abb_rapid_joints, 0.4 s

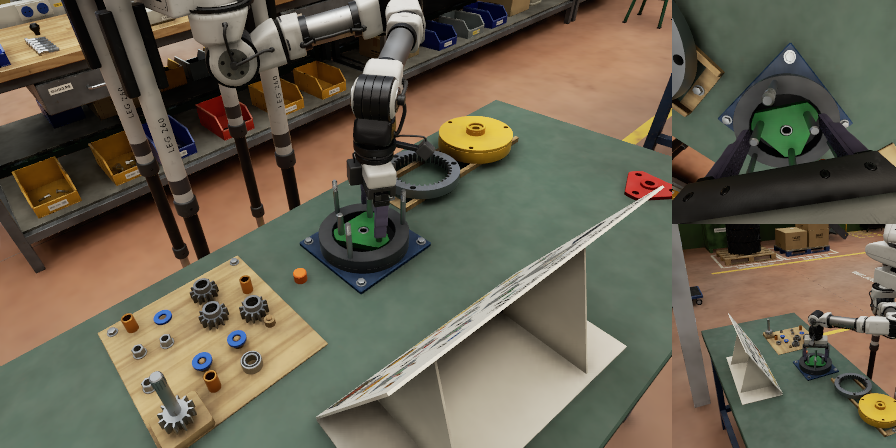R joints -64 99 92 122 81 83 63, 643 12 71, -3 -4 -100, 87 -50 0, 92. Torso joints 650. Base. Camera 1132 -438 591, -62 46 -63, 64 76 -8
MoveAbsJ [-64.1,99.0,92.1,122.3,81.1,82.5,62.6], vmax, fine, tool0;
g_MoveTo 92.5;
Set_torso [650.0];
Set_base [0.0,0.0,0.0];

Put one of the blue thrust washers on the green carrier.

MoveAbsJ [-62.0,103.1,85.5,121.2,74.7,86.4,62.7], vmax, fine, tool0;
g_MoveTo 52.5;
Set_base [-0.1,0.1,0.0];
